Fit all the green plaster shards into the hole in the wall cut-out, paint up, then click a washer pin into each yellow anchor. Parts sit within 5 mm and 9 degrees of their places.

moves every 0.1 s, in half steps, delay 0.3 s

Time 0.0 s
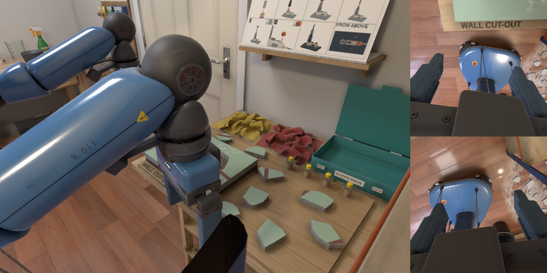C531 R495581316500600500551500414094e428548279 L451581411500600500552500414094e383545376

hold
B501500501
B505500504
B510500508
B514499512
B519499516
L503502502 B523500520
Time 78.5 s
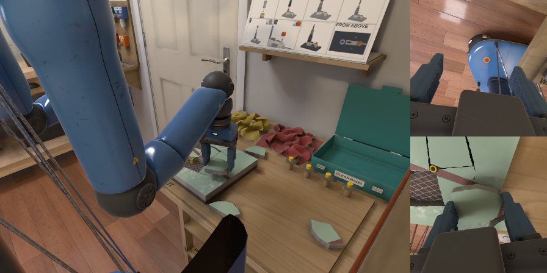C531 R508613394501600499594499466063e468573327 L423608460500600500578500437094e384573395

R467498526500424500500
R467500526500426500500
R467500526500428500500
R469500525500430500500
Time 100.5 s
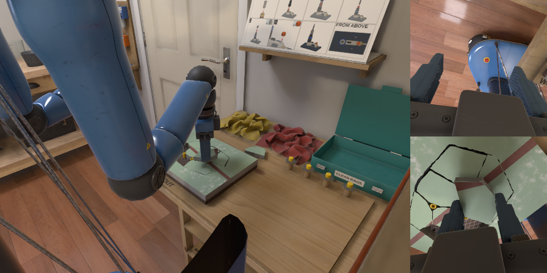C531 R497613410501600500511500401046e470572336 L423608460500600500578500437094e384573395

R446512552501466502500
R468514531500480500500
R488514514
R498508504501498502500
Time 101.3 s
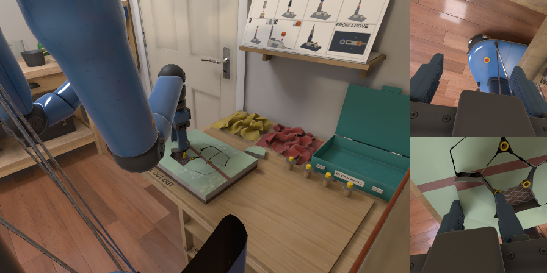C531 R477617429500600500551500414046e468568351 L423608460500600500578500437094e384573395

R500502500
R498504501
R498506501
R500508500
R500510500500502500500
R500510500
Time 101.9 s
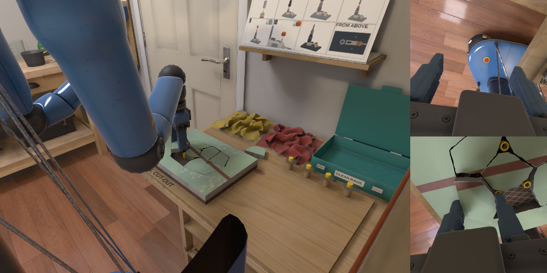C531 R477617429500600500551500414046e468568350 L423608460500600500578500437094e384573395

R500508500
R500508500
hold
hold
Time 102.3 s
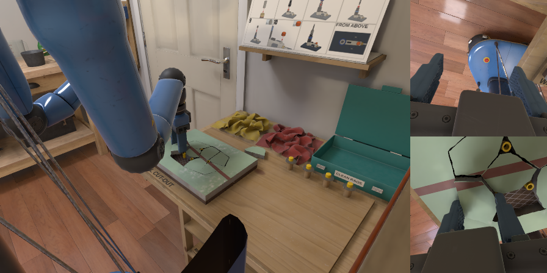C531 R477620430500600500550500414046e468568350 L423608460500600500578500437094e384573395

R500500500
hold
R500500500500500500510
R500498500500500500507
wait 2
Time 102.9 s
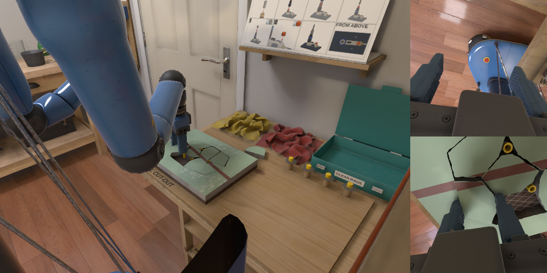C531 R477621430500600500550500414046e468568350 L423608460500600500578500437094e384573395

hold
R502492499
R504482499500500500503
R522478499500494500500
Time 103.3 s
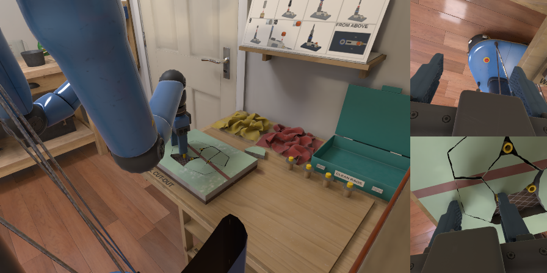C531 R477621430500600500550500414053e468568350 L423608460500600500578500437094e384573395

R546480501500486500517
R574488503500476500500
R597498501500468500521
R612500500500466500500
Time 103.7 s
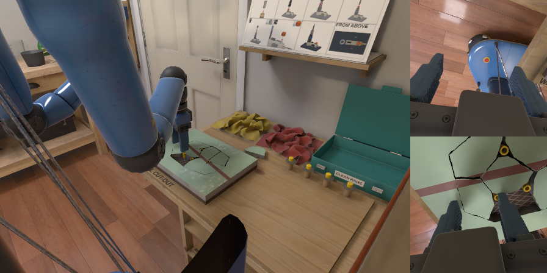C531 R479618430500600500552500415053e469568351 L423608460500600500578500437094e384573395

R616498502499464498500
R616500502500462497500
R616500502502462499500
R616500502500464500500
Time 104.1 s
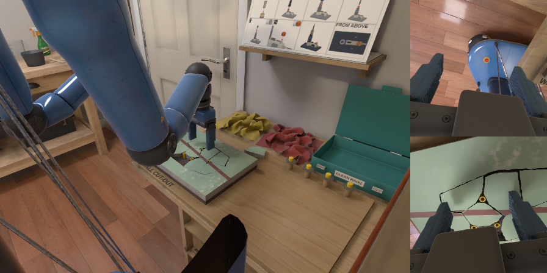C531 R499616430499600500569501428081e475567354 L423608460500600500578500437094e384573395

R613500502499466498500
R593506502500470497500
R570510501502476499500
R540514501
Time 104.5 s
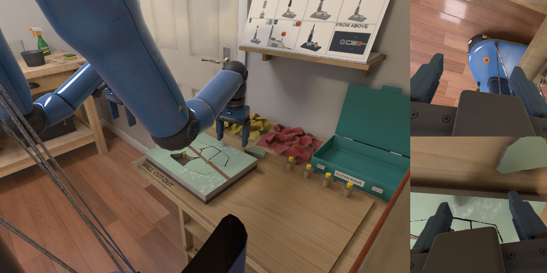C531 R525616431499600500587501451081e487562361 L423608460500600500578500437094e384573395

R516514501500496497500
R503510500
R498502501500498500500
hold
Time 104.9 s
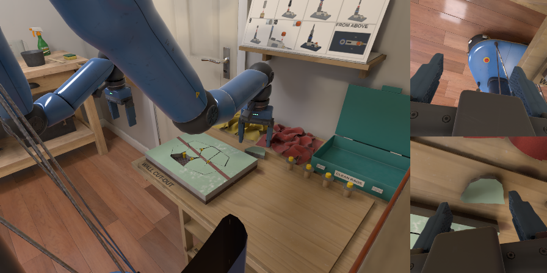C531 R542619431499600500594501466081e495556366 L423608460500600500578500437094e384573395

hold
R500506500
R500512500
R500520500500498500500
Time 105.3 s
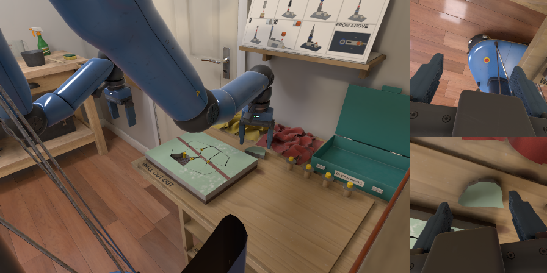C531 R542620431500600500595500468081e496556366 L423608460500600500578500437094e384573395

R502526499
R502522499
R500514500500500500482
R500508500
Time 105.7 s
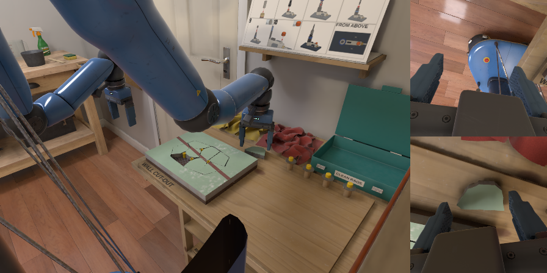C531 R542623431500600500595500468081e496556366 L423608460500600500578500437094e384573395

hold
hold
hold
hold
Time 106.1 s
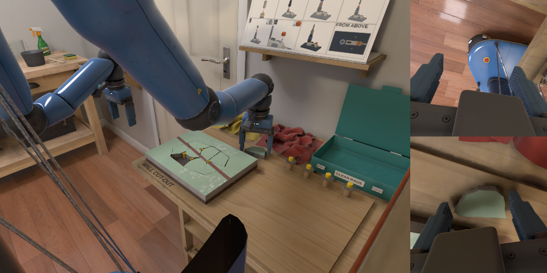C531 R542627431499600500595500469081e496555367 L423608460500600500578500437094e384573395

R499498498500500500492
R499488498
R498472501
R498454501
R493442498
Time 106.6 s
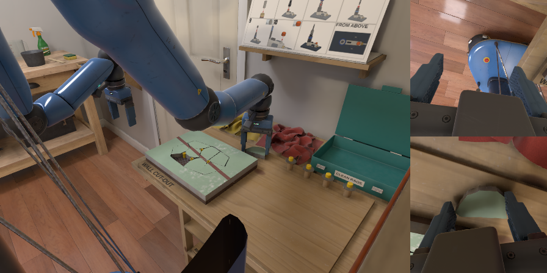C531 R542626431499600500595500469070e496555367 L423608460500600500578500437094e384573395

R474450494500504500500
R450468489500508500500
R425484483500510500500
R402494477500514500500
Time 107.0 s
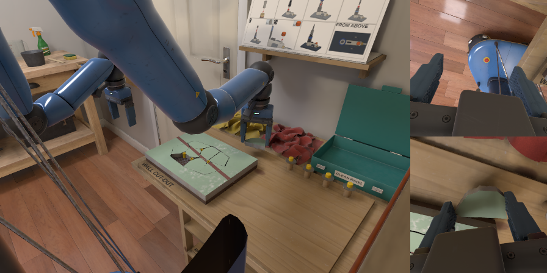C531 R541616431500600500595500468070e495556365 L423608460500600500578500437094e384573395

R391500476500516500500
R388500475498516501500
R388500475498516501500
R388502475500516503500
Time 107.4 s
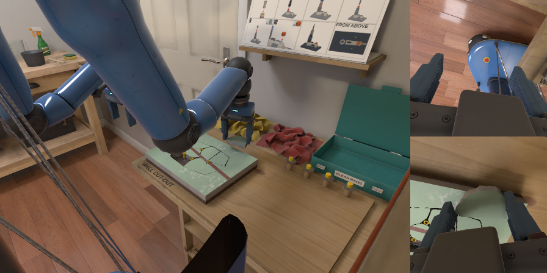C531 R523613426500600501591500459070e485563358 L423608460500600500578500437094e384573395

R388502475501516502500
R392500477500516500500
R410506482498512501500
R432512485500510503500
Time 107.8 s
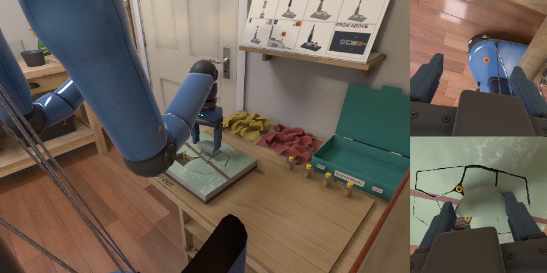C531 R498613421500600500586500448070e474569348 L423608460500600500578500437094e384573395

R461516491
R483516497500502500500
R496510501
hold
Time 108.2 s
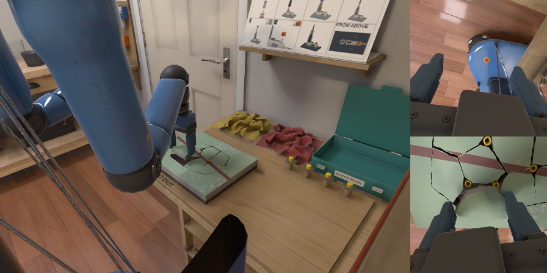C531 R480615417500600500581500441070e468571340 L423608460500600500578500437094e384573395

R500500500
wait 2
R500502500
R500504500500502500500
R500508500
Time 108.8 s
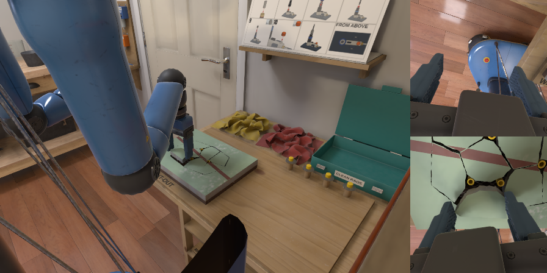C531 R478617417500600500580500441070e467571339 L423608460500600500578500437094e384573395

R500510500
R500508500
R500508500
R500510500
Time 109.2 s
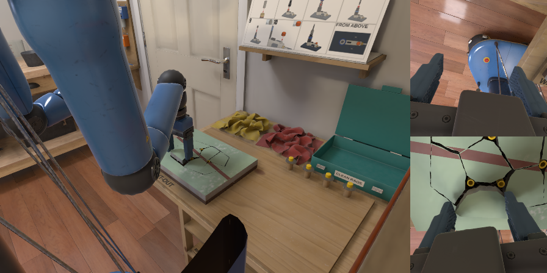C531 R478618417500600500580500440070e467571339 L423608460500600500578500437094e384573395

R500510500
hold
hold
hold
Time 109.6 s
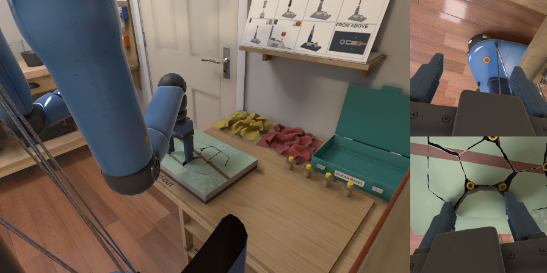C531 R478620417500600500580500440070e467571338 L423608460500600500578500437094e384573395

R499500498500500500510
R500500500500500500507
hold
R500498500
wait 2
R500494500
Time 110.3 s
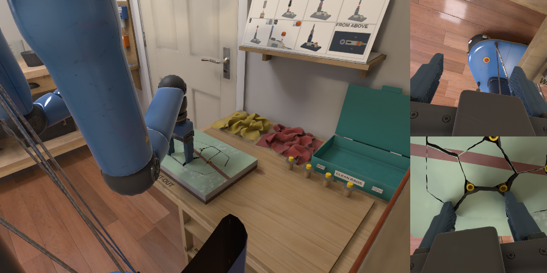C531 R478621417500600500580500440070e467571338 L423608460500600500578500437094e384573395

R502486499
R514478495500500500493
R532472489
R557478480500500500474
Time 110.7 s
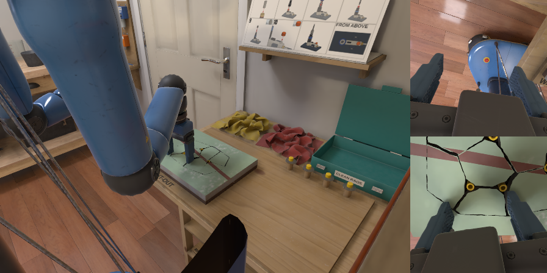C531 R478620417500600500580500440077e467571338 L423608460500600500578500437094e384573395

R586490469
R606498462500500500468
R615500461
R618500461
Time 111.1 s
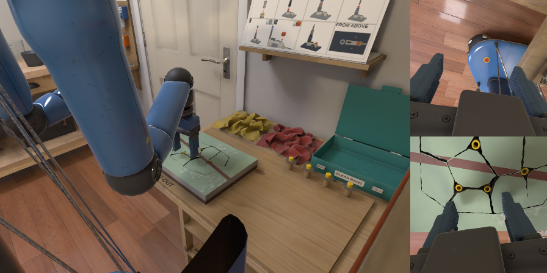C531 R486615415500600500580500440056e468571338 L423608460500600500578500437094e384573395

R618500461
R618500461
R618500461
R618500461
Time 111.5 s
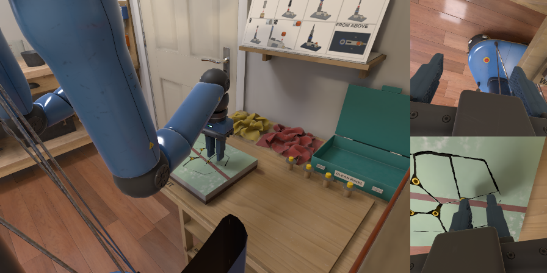C531 R510615406499600501580501440024e473571337 L423608460500600500578500437094e384573395

R619498460
R619498460
R618500461
R618500461
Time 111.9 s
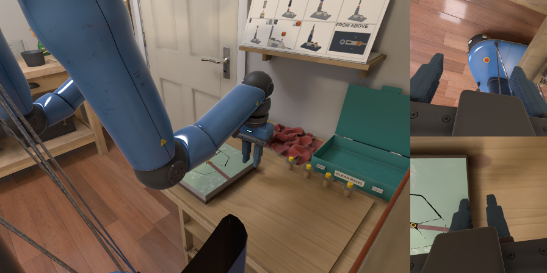C531 R536615397499600500580501440024e482569340 L423608460500600500578500437094e384573395

R619498460
R619498460
R616498462
R604500466
